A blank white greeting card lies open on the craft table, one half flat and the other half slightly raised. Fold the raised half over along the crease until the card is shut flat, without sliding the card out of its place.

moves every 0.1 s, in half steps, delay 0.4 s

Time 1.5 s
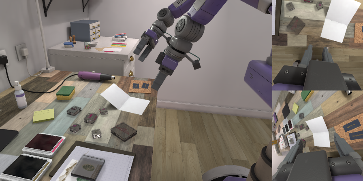C526 R501568473441572463524559577094e597484488 L520578415460591513527498596032e581465382

R433562490478514527500 L476568537505504518500
R443560488480512525500 L478566529505504518500
R461554489483510521500 L483556519503504514500
R475542488487508515500 L487542509503502510500
R486526493493506510500 L494526504503502508500
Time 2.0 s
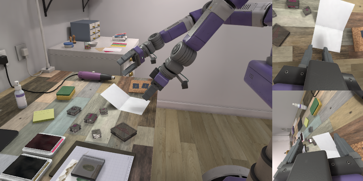C526 R481583471422548459516578560094e592520488 L513597427446582519532499595032e589489406

L498510502
hold
hold
R498502498 L500502498
R495504490 L498506500
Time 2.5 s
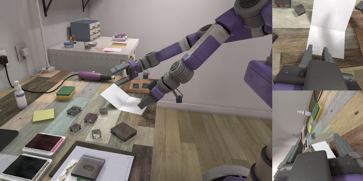C526 R475593469415534460510585551094e590538480 L510606430440576522535500594032e595505413

R491508481 L496512502
R486510473 L494518500
R484512469 L496522500
R486510471 L498520500
R491502477500498500500 L500514502
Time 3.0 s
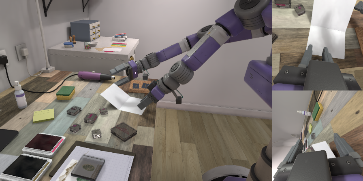C526 R474594467415534460510585551094e589539479 L510607430439576522534500594032e594506413

R503488484500494500500 L500508500
R513476485500488500500
R523468483500482500500 L502508500498500498500
R533466480500476500500
R546466477500472500500
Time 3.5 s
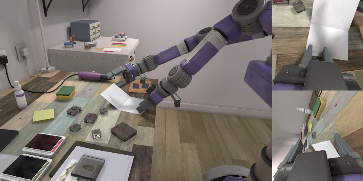C526 R471594460416534459509585552094e587539476 L509611430439576522534500594032e593509412

R556470474500470500500
R562478472498468498500
R566486470498468498500
R566496470498468498500
R566508472498470498500
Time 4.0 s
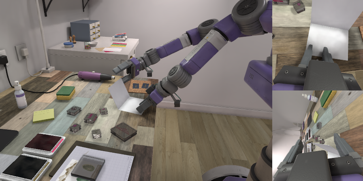C526 R482585455427534441497585553094e591531485 L509611430439576522534500594032e593509412

R560520474500474494500
R550528477505478492500 L502506500
R535528482507484490500 L502500500
R521524487509492491500 L506492496
R513522489510496493500 L527482480e531482516
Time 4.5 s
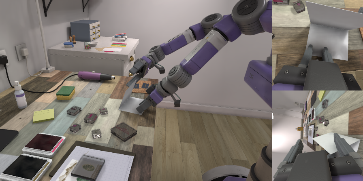C526 R499586447446535424486586550094e595526490 L509611430439576522534500594032e593509412

R511524489510498493500 L550472465
R510526493510500493500 L565466454
R508528493510500493500 L565464454
R504528494508500495500 L555462459
R504528494506500496500 L544460469
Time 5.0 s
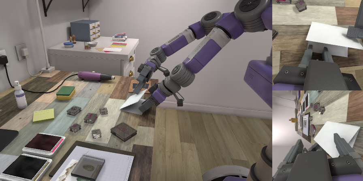C526 R506592443455545423488583555094e594524489 L515607426440577522534500594032e599505415

R502526496504500498500 L531466478
R500520498 L519476485
R500500500 L507488492
R498480500 L502496498
R490466503
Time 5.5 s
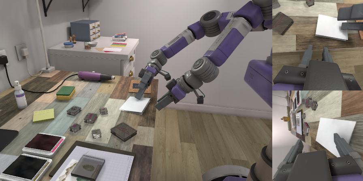C526 R507600442458552426492579561094e592524487 L529597417440577522534500594032e610495418

R484462507
R475480510
R467502512
R469522510
R477532509
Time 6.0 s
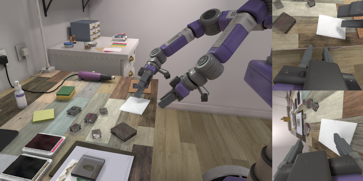C526 R505595443458553426492579561094e592521488 L530596416440577522534500594032e611493418

R488534505
R494526502
R498516500
hold
hold
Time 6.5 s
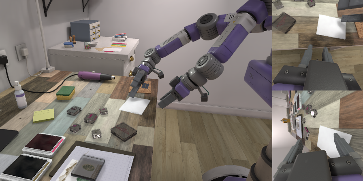C526 R499600445458553426492579561094e586529480 L530596416440577522534500594032e611493418

L498502500
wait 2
R500494500 L500496500500500500540e510502503
R500478500 L502492498500500500540e508496501
R502448504 L504486496500500500540e506488498
R505422512 L506482496500500500540
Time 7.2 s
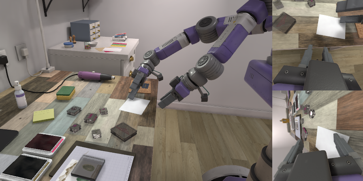C526 R498601445458553426492579561093e586530479 L530596416440577522534500594032e611494418

R516412527 L508480497500500500540
R525416540 L506482496500500500527
R525434542 L504484496
R518456531 L502490498
R509480517 L502494498
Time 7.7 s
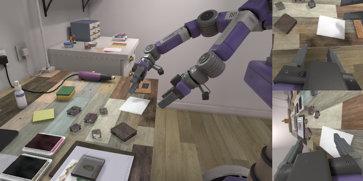C526 R499588447458553426492579561094e589517486 L531593415440577522534500594072e613490418

hold
R500500500 L500500500
hold
hold
R500500500
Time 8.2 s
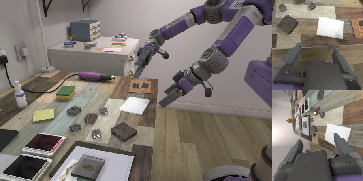C526 R504576455458553426492579561094e594509491 L532589414440577522534500594094e614488417

hold
hold
hold
hold
hold
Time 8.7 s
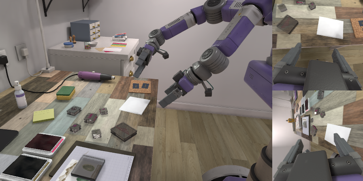C526 R504576455458553426492579561094e594509491 L532589414440577522534500594094e614488417

hold
hold
hold
hold
hold
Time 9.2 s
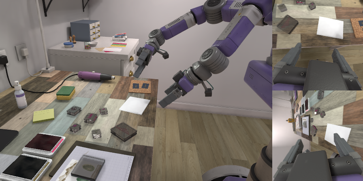C526 R504576455458553426492579561094e594509491 L532589414440577522534500594094e614488417

done
